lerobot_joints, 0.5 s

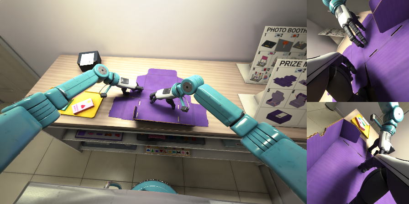R joints 51 15 -54 76 59 -58 -37, 531 -11 15, 10 0 -99, 26 97 3, 96, tips 15 -13 122, 21 106 124, 4 106 125. L joints 62 26 -63 50 106 -51 -86, 607 152 1, 21 -13 -97, -15 97 -17, 26, tips 16 -18 107, 17 -74 107, 6 -43 75. Torso joints 278. Base. Head 5 54. Camera 149 6 563, 58 5 -81, 8 -100 0
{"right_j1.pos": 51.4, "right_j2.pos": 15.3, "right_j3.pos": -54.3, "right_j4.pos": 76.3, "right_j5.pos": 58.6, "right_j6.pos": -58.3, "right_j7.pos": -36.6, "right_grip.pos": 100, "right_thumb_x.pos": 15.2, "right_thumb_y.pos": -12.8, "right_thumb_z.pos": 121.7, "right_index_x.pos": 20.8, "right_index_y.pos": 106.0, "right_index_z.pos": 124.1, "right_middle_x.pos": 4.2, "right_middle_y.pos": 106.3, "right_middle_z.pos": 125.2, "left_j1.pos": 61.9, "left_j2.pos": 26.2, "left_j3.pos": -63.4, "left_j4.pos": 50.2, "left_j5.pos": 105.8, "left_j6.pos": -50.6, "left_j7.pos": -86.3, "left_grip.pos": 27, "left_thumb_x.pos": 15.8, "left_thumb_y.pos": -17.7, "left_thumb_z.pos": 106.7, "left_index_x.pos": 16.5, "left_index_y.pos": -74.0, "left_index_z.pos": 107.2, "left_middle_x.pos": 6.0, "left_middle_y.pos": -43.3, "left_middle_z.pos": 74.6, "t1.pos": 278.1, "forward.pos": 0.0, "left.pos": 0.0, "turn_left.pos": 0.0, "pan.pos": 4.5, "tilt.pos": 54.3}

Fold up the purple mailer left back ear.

{"right_j1.pos": 50.4, "right_j2.pos": 14.9, "right_j3.pos": -54.5, "right_j4.pos": 73.6, "right_j5.pos": 60.1, "right_j6.pos": -57.0, "right_j7.pos": -39.6, "right_grip.pos": 93, "right_thumb_x.pos": 15.2, "right_thumb_y.pos": -7.5, "right_thumb_z.pos": 122.6, "right_index_x.pos": 21.2, "right_index_y.pos": 105.6, "right_index_z.pos": 124.3, "right_middle_x.pos": 7.1, "right_middle_y.pos": 105.2, "right_middle_z.pos": 126.5, "left_j1.pos": 64.3, "left_j2.pos": 26.8, "left_j3.pos": -65.7, "left_j4.pos": 56.4, "left_j5.pos": 103.4, "left_j6.pos": -49.4, "left_j7.pos": -78.0, "left_grip.pos": 24, "left_thumb_x.pos": 17.0, "left_thumb_y.pos": -20.6, "left_thumb_z.pos": 105.8, "left_index_x.pos": 16.6, "left_index_y.pos": -73.8, "left_index_z.pos": 107.2, "left_middle_x.pos": 6.0, "left_middle_y.pos": -43.8, "left_middle_z.pos": 74.4, "t1.pos": 277.5, "forward.pos": 0.0, "left.pos": -0.1, "turn_left.pos": 0.0, "pan.pos": 4.5, "tilt.pos": 54.4}
